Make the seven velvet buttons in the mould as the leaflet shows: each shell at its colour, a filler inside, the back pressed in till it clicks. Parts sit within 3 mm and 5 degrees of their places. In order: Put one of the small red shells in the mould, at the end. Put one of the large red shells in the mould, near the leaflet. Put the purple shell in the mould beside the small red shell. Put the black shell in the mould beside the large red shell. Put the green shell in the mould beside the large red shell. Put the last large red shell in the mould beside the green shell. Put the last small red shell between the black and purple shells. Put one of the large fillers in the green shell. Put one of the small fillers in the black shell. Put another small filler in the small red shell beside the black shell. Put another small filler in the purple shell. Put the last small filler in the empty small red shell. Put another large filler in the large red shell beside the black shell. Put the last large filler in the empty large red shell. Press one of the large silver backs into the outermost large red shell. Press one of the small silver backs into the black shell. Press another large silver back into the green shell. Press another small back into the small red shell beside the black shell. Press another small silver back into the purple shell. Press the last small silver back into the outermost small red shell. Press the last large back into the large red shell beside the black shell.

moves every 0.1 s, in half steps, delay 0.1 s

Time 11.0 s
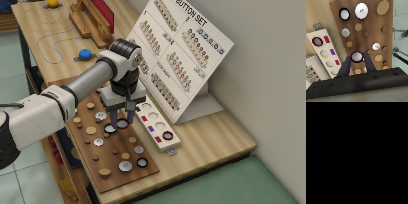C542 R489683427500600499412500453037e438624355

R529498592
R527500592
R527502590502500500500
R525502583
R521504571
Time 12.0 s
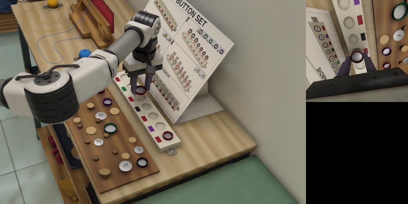C542 R499685461500600500411500453037e454626383

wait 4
R500518500
R500534500
R500532500
R500520500500500500510
R498508500500500500507
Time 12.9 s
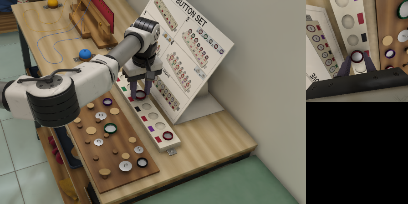C542 R499691461500600500411500453037e455629382

hold
hold
hold
R500500500
R500498500
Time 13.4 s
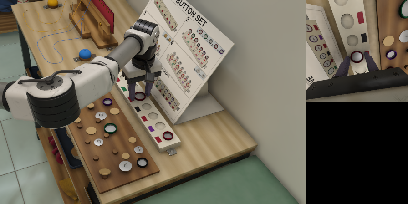C542 R499691461500600500411500453044e455629382

R500482500
R496464499
R470464492
R443474483500500500494
R430486478
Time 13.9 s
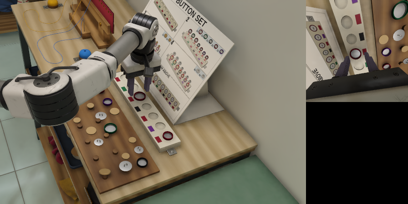C542 R495685460500600500412500453044e452624378

R426496477
R428504478
R437512480
R456518487
R476518493
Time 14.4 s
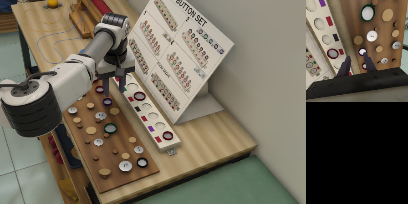C542 R476685454500600500412500453038e447623368

R491512498
hold
hold
R500500500
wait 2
R500514500
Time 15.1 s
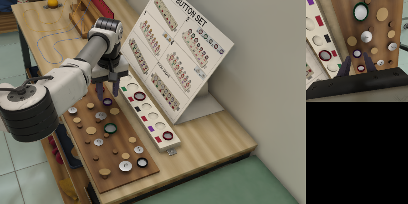C542 R474688453500600500411500453038e447623367

R500524500
R500526500
R500520500
R500512500
hold
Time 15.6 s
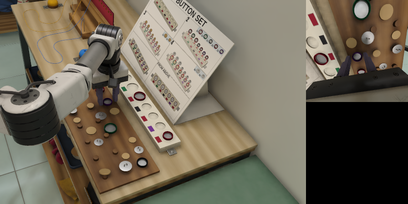C542 R474693453500600500411500453038e447626367

hold
R498500500500500500482
hold
R500500500
hold
R500496500
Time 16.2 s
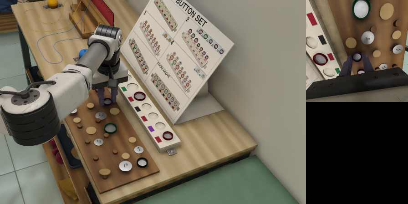C542 R474693453500600500411500453029e447626367

R500480500
R505464497
R527456484
R549460471
R566476462
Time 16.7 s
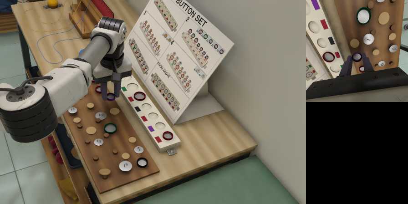C542 R480684450500600500411500453029e446623367

R575490458
R577498456
R577500456
R579500455
R577500457
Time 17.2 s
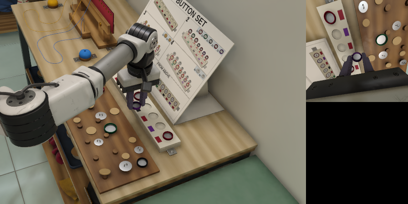C542 R501683439499600500411499453029e447625366

R570502461500500498500
R562506465
R544510475
R525512485
R511508494
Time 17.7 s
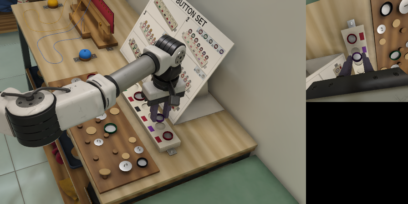C542 R515685430500600500411500453029e449628369

hold
hold
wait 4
R500518502
R500534502
R500530500
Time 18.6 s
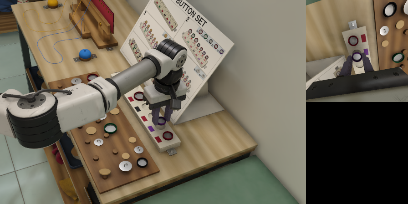C542 R515689431500600500412500453029e449630369

R502518498500500500510
R500508500500500500507
hold
hold
hold
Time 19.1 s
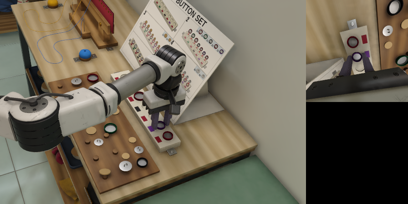C542 R515692431500600500412500453039e449631369

hold
R500496498
R500480498500498500500
R499464494500494500500
R490464469500484498500
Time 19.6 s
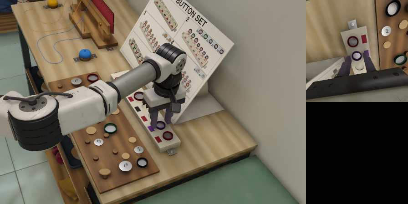C542 R515688430500600500413500451036e449630369

R480474441500474498500
R472486426500468500500
R472496422498466502500
R472500422498464500500
R472502424500466500500
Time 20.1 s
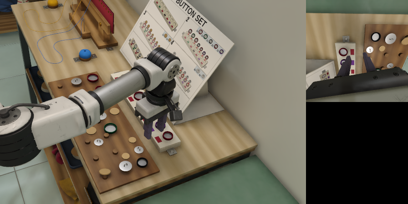C542 R508684411500600500431500428036e439628354

R473508428500466500500
R476512435498468500500
R485516456498472500500
R491518477500478502500
R496512491500488502500
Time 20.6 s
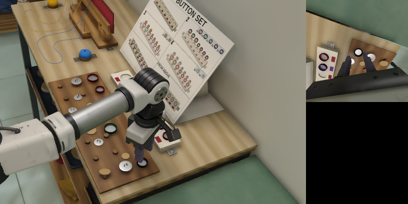C542 R503687397500600500453500412036e430631344

R499504496
hold
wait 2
R502512500
R502524500
R500528500
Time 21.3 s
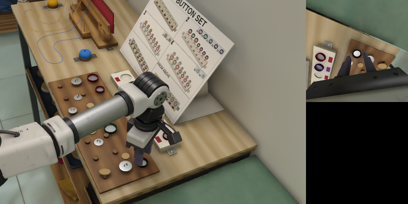C542 R503689397500600500454500411036e430633344

R500522500
R500512500
hold
hold
R500500500500500500484
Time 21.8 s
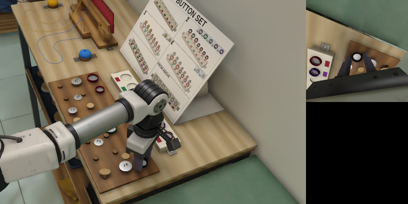C542 R503693397500600500454500411036e430634343

hold
hold
hold
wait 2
R500496500
R500480500500502500500
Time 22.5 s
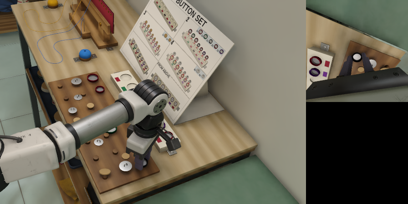C542 R503693397500600500454500411029e430634343

R499462506500504500500
R499456537500514500500
R502460569500524500500
R505476593500526500500
R505492601500528500500
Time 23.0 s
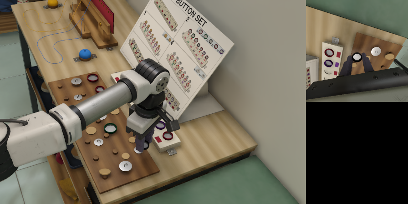C542 R504684410500600500441500419029e436628350

R503498604500528500500
R503500604502528500500
R503500604502528500500
R505500601502528500500
R503502591500526500500
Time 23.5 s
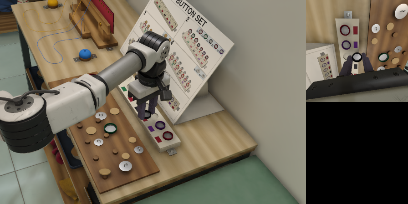C542 R504683438500600500422500438029e448626368

R503504575500526500500
R502508551502524500500
R500512529502518500500
R500508512
R501502504500502500500
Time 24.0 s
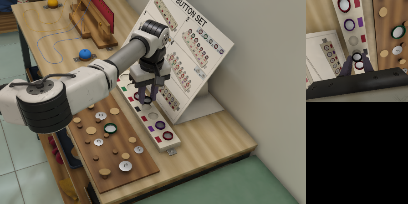C542 R505686450500600500412500453029e452627377

hold
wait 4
R500518500
R502534500
R502530500
R500518500500500500510
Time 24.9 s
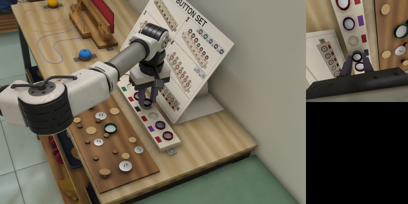C542 R505690450500600500412500453029e453629377

R498508500500500500507
hold
hold
hold
hold
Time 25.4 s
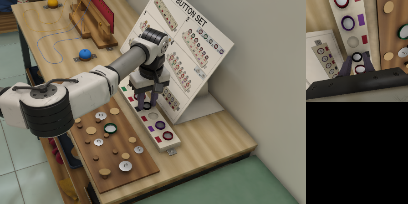C542 R505692450500600500412500453036e453629377

R500498500
R500482500
R497464496500502500500
R477462478500506500500
R454474456500508500510
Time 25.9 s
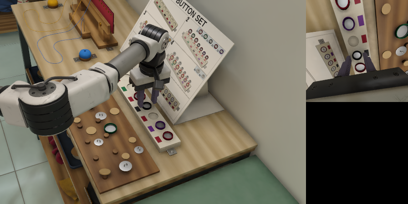C542 R504687450500600500411500454036e451626374

R444486446500510500500
R441496443500510500500
R441500443500510500500
R441502443500510502500
R444506448498510502500
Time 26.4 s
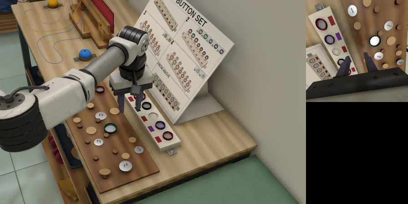C542 R489684435501600500407501463046e439623356

R449512453498508502500
R467518468500508502500
R482520483500506502500
R492512493
R500504498500502500500
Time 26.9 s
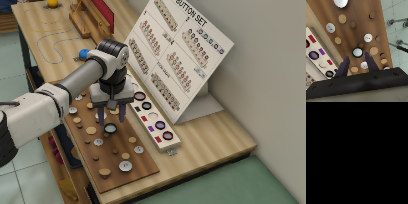C542 R479688426500600500405500469046e432623349

R500500500
hold
hold
R500512500
R500524500
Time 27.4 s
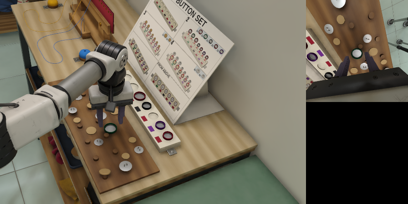C542 R479689426500600500405500470046e432624348

R500526500
R500522500
R500512500
hold
hold
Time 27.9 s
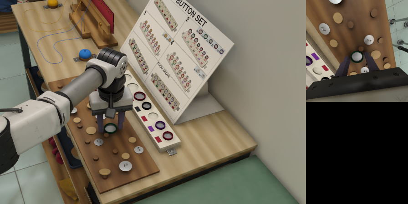C542 R479693426500600500405500470046e433626348

R500500500500500500482
hold
hold
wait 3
R500490500
R500472500
